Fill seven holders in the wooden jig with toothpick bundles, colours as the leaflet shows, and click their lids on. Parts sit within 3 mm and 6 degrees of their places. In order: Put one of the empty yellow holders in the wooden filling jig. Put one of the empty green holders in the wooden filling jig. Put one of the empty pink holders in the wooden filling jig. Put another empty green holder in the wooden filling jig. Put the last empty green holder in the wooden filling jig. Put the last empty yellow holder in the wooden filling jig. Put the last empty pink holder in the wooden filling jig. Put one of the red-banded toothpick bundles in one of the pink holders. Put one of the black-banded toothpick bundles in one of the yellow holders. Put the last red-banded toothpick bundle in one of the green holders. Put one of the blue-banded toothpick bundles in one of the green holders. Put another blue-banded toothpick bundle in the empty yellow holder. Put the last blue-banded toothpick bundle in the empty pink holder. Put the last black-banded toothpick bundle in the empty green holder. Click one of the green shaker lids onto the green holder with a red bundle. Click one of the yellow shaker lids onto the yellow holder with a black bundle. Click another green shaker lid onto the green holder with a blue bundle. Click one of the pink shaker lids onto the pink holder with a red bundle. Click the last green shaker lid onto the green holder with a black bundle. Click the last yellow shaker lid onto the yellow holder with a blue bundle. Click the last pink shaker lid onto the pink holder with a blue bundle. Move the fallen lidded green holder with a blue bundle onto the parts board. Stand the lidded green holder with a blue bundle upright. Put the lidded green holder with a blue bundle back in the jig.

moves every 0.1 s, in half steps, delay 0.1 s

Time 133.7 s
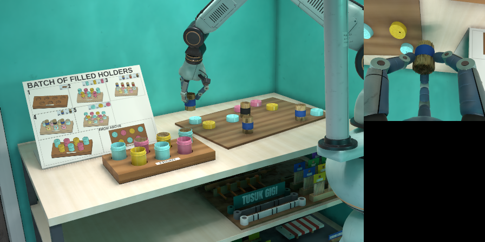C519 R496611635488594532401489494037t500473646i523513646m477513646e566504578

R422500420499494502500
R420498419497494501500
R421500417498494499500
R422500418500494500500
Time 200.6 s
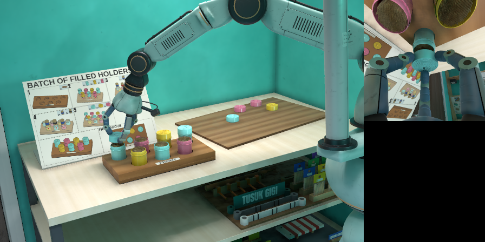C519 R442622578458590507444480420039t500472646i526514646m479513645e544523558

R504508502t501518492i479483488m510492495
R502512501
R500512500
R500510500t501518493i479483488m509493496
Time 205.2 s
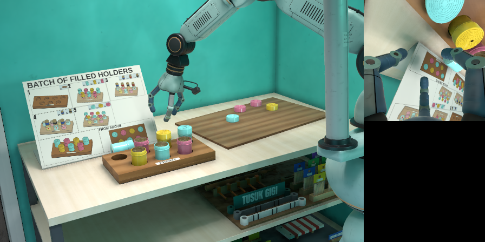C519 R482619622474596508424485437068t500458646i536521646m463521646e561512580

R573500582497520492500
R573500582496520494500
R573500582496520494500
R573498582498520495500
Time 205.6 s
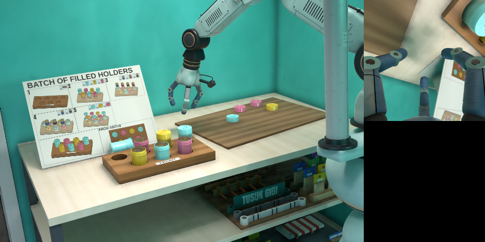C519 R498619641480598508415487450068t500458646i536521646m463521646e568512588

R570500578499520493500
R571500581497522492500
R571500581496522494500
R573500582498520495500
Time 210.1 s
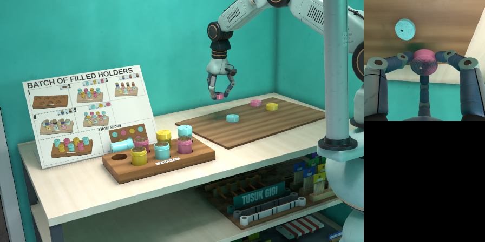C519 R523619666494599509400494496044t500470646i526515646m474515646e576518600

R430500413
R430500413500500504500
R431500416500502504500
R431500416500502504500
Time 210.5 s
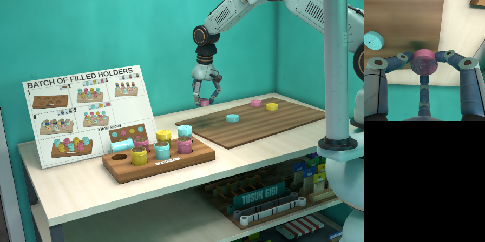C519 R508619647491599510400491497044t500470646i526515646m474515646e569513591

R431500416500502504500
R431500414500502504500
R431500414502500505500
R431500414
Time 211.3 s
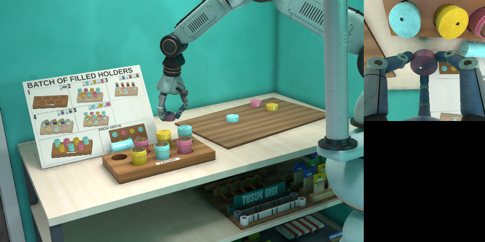C519 R477620610486598512401486499044t500470646i526515646m474515646e555514572

R430500413500502504500
R434504417
R438508424
R457514447501500503500
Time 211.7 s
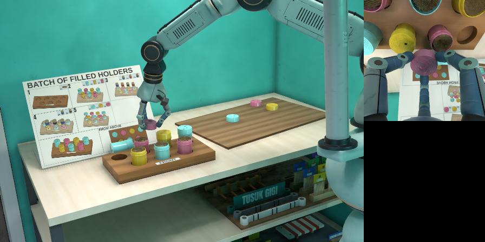C519 R463620592485598512401485499044t500470646i526515646m474515646e547520563

R475516470
R488510487
R497504496
hold
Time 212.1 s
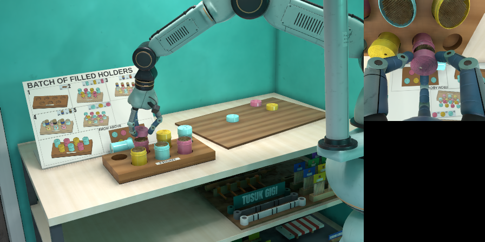C519 R459623587484598513401484499044t500470646i526515646m474515646e545523561

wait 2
R503502499499500497500
R504504496500500496500
R503506495
R501508498
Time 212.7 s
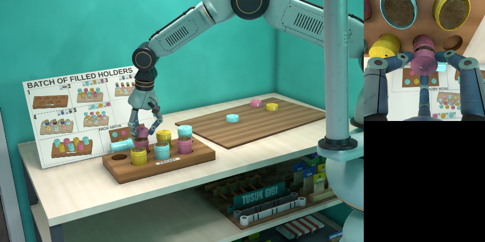C519 R460623587486598513401486499044t500470646i526515646m474515646e545523561

R500510500
R500512500
R500510500
R500510500t500517493i479489491m519488491
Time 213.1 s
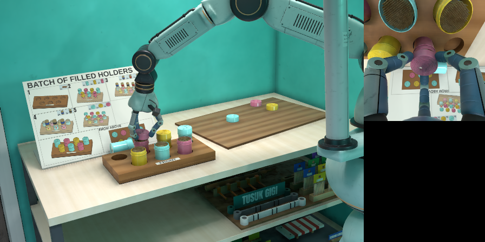C519 R460625587486598513401486499044t500470646i526515646m474515646e544524561

R500508500
R500506500
R497504501498500499500
R495502502499500497500
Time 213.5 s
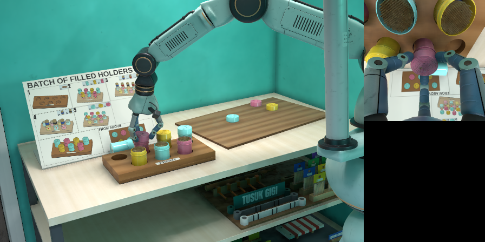C519 R460627587486598513401486499044t500470646i525515646m474515646e544525561

R492502503498500495500
R494502504496500489500
R496504503495500484500
R497504501495500484500
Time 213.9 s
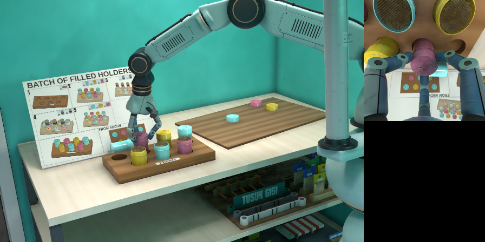C519 R459627587492599511400492500044t500470646i525515646m474515646e541533561

R498506499497500487500
R501508498
R503510499
R502510501
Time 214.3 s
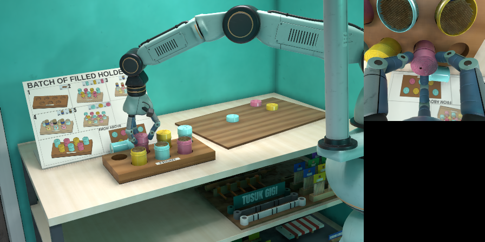C519 R459629587499600509400499500044t500470646i525515646m474515646e539538561

R500512500
R500514500
R500518500
R500522500
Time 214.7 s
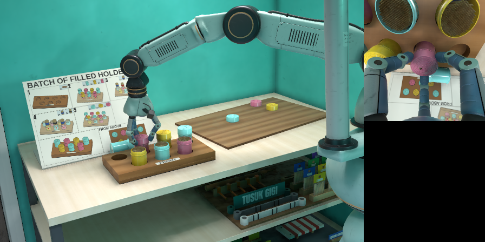C519 R459630587499600509400499500044t500470646i525515646m473515646e539539561

R500522500t500516494i481488491
R499502502
R500500500
hold
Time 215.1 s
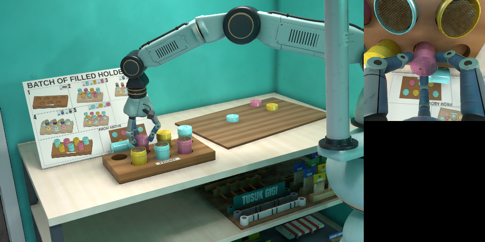C519 R459630587499600509400499500044t500470646i525515645m473515645e539539561

R500502500
hold
hold
R502500501t500510497i487492495m514492495
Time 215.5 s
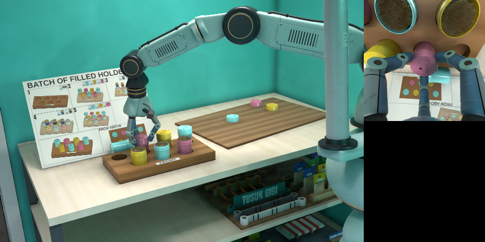C519 R459630587499600509400499500044t500470646i525515645m473515645e539539561

R502496501t500502499i497498499m503498499
R500484500t500499500i501501500m499501500
R502470501t500497500i503502500m497502500
R512462511t500494500i506504500m495503500
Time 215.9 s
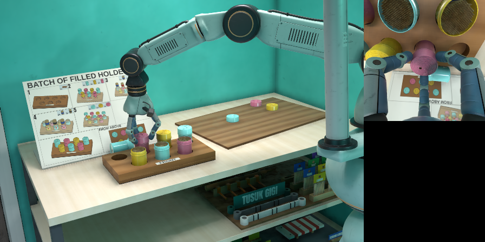C519 R459627587499600509400499500049t500468646i527516646m471516646e540537561

R527460527t500490500i509505500m492505500
R548472551498500499500i507504501
R566488569t500496501m496502501
R577496579498500499500
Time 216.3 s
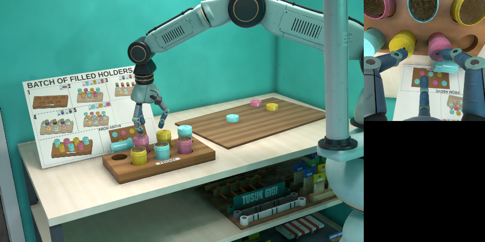C519 R469621597499600508400499500067t500458646i535521647m464521646e546525567

R577498579498500499500i501500500
R576500576498500499500
R576500576498500499500
R577500579498500499500
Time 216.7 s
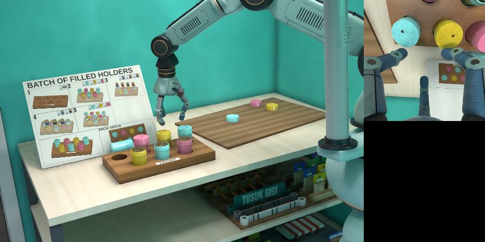C519 R485620614499600507400499500068t500458647i536521647m464521647e555517576

R577500579496502498500
R575500578
R575500578498500499500
R577500579498500499500
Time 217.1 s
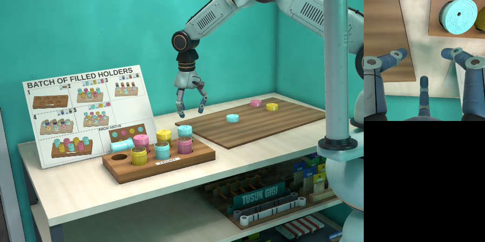C519 R502621632499600504400499500068t500458647i536521647m464521647e564514585

R577500579498500499500
R578500577496500498500
R578500577
R575502578498500499500
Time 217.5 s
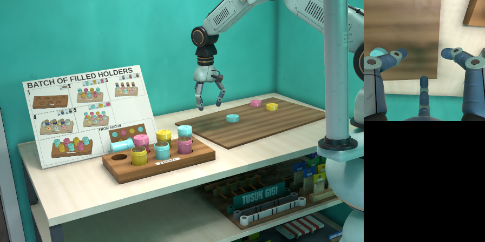C519 R519620649500600502400500500068t500458647i536521647m464521647e572514594

R575506578498500499500
R576520576
R570534571
R556556557498500499500
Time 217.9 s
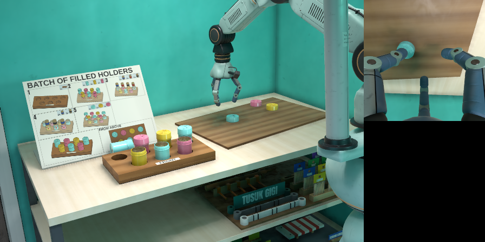C519 R535625665500600500400500500068t500458647i536521647m464521647e579519603

R539568542
R521562524
R509542509
R502520501
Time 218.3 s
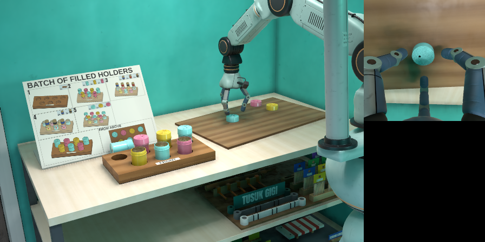C519 R541637671500600499400500500068t500458647i536521647m464521647e581528609

hold
R498500499
hold
R500502500t500506500i496497500m505498500
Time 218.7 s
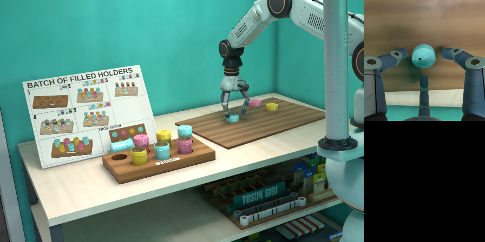C519 R541638671500600500400500500068t500458647i536521647m464521647e580529609

R502514501
R502528501t500506500i496498500m505498500
R500528500t500506500i495498500m505497500
R500520500t500506500i495498500m505497500
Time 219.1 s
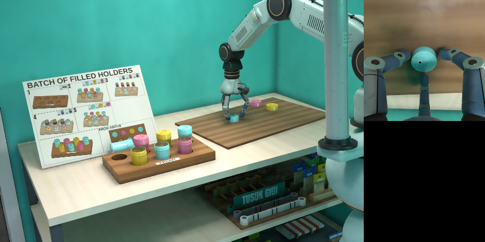C519 R541642671500600500400500500055t500466647i532518647m469518647e580531610

R500508500t500506500i496497500m505497500
Rt500506500i496497500m505497500
Rt500501500i499499500m501499500
R500502500t500507497i491495497m509495496
Rt500514494i483490493m517490492
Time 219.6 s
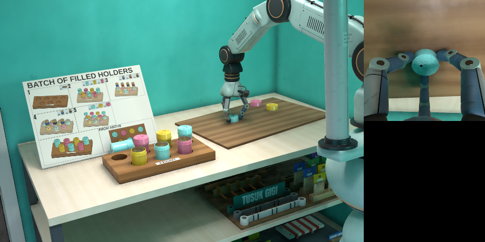C519 R541643671500600500400500500047t500470647i529517647m473516647e580532610

Rt500519492i477487489m523487489
Rm522487490
R500496500t500517493
R500484500i478487490
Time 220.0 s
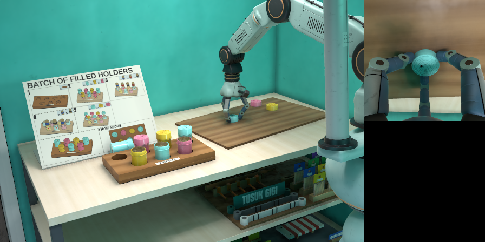C519 R541644671500600500400500500044t500472646i527516646m474515646e580532610

R499468497
R494442490
R488424480
R474420462501500503500
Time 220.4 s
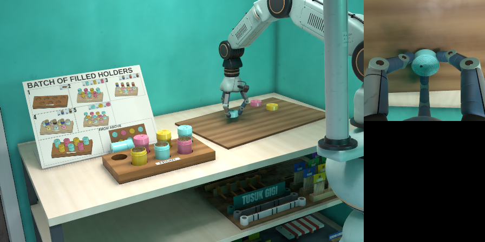C519 R540634670500600500400500500044t500472646i527516646m474515646e581523607

R464430444
R453450429499502502500
R445468418499502502500
R442486415498500504500
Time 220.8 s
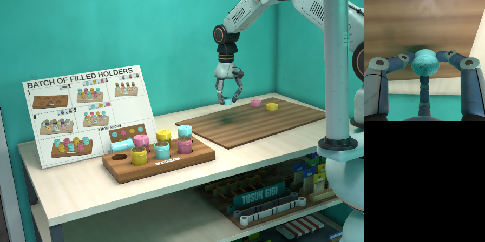C519 R532621657498600501400498501044t500472646i527516646m474515646e578511597

R442496415500500504500
R441500412500500504500
R443500413500500504500
R441500412500500504500
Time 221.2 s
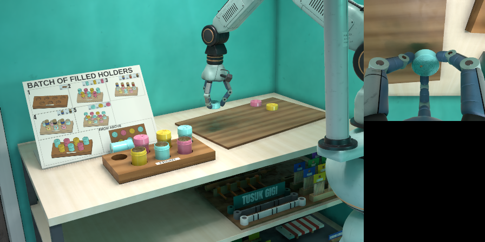C519 R519620638495600501400495501044t500472646i527516646m474515646e573506587

R441498412500502504500
R440498414500502504500
R441500412500500504500
R441500412500500504500
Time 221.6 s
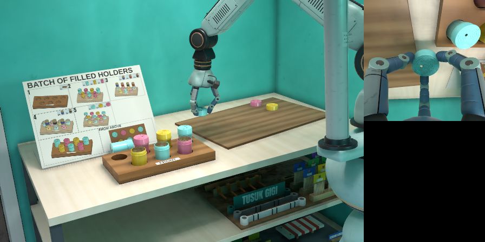C519 R506619619492600503400492502044t500472646i527516646m474515646e567503578

R443500413500500504500
R442500415500500504500
R443500413500500504500
R441500412500500504500
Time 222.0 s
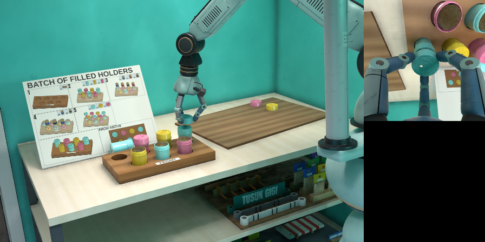C519 R493619599490599503401490502044t500472646i527516646m474515646e562503569

R441502412
R445504418498500504500
R448506425
R466512447499500502500
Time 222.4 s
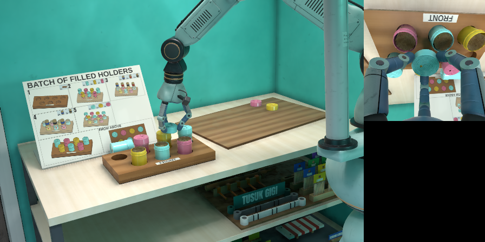C519 R480620581487599503401487502044t500472646i527516646m474515646e555506560

R480516470
R493512487
hold
R500498500
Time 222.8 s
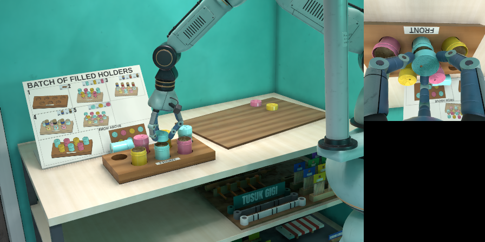C519 R477623575487599503401487502044t500472646i527516646m474515646e553508559

hold
hold
R504502502504500502500
R506504501505500503500
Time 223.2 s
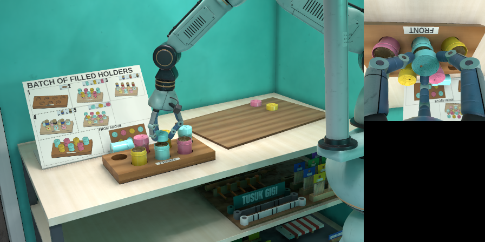C519 R477623575486599504401486502044t500472646i527516646m474515646e553508559

R505506498
R503508499
R500510500
R499510502
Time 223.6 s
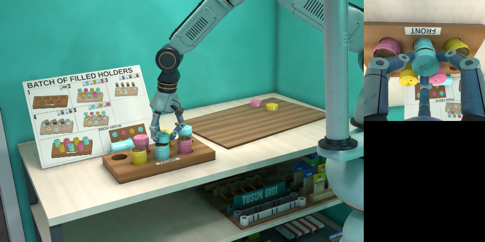C519 R478624575486599505401486502044t500472646i527516646m474515646e553508558

R499508502
R500508500
R500508500i478488490m522489490
R500508500
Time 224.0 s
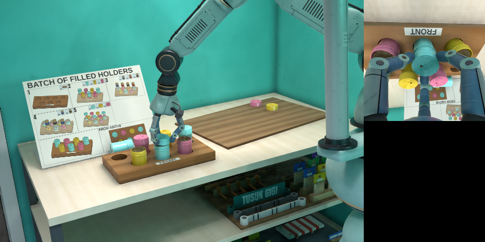C519 R477626575486599505401486502044t500472646i527516646m474515646e552509559

R500506500
R500504500
R497502501
R495502502499500497500
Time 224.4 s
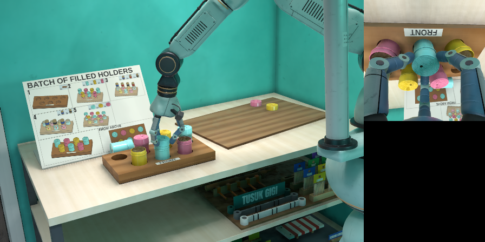C519 R477627575486599505401486502044t500472646i527516646m474516646e552509559

R493502501497500492500
R495504502496500487500
R495504502496500485500
R497506501496500485500
